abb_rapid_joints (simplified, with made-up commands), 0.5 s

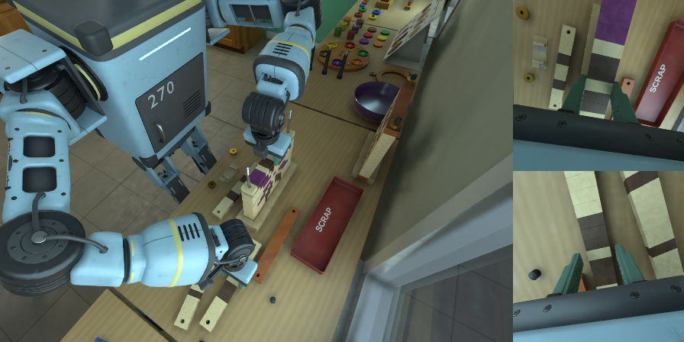R joints 96 41 -118 92 77 -68 -33, 462 -303 36, -1 -20 -98, -100 1 0, 48. L joints 112 4 -108 92 100 -85 -5, 406 2 205, -1 21 -98, 100 0 -1, 35. Torso joints 501. Base. Camera 600 -377 733, -31 49 -81, 86 51 -2
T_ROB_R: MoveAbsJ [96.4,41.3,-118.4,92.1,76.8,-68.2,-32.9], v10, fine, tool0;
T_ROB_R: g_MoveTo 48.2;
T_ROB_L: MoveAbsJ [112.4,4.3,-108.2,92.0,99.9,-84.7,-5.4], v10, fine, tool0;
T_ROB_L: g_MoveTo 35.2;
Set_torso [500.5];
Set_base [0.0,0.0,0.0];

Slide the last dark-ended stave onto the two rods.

T_ROB_R: MoveAbsJ [94.0,40.0,-118.7,89.7,75.6,-66.1,-33.3], v50, fine, tool0;
T_ROB_L: MoveAbsJ [111.5,3.9,-109.2,91.7,98.9,-83.5,-5.3], v30, fine, tool0;
T_ROB_L: g_MoveTo 0.0;
Set_base [0.1,-0.1,0.0];
